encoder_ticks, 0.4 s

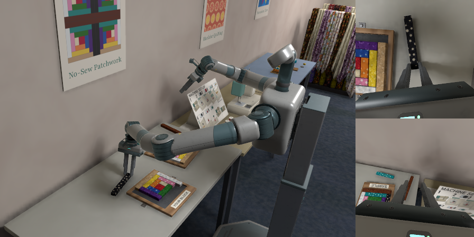R joints 77 43 -60 114 -123 97 60, 695 -238 313, 57 0 -82, -1 -100 0, 45. L joints 72 39 -87 74 -109 87 136, 688 372 26, -3 20 -98, 99 17 0, 26. Torso joints 745. Base. Camera -167 1520 1106, 40 -79 -46, -87 -48 7
2920,2542,1362,3347,646,3149,2729,45,2871,2495,1061,2892,803,3036,3601,26,745,0,0,2048

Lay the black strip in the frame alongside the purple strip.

2920,2542,1362,3347,646,3150,2730,45,2884,2504,1065,2910,811,3055,3605,21,745,0,0,2048
